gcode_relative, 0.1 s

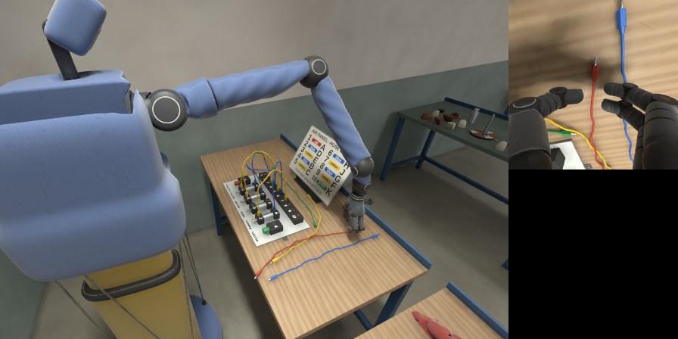R -120 -971 903, -1 1 -100, -98 21 1, 29, tips 0 -27 158, 15 25 160, -15 25 160. Base. Camera -808 -278 1847, 79 -24 -57, -31 -95 -2

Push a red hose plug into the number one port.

G91 G1 X-1.9 Y-4.9 Z-13.8
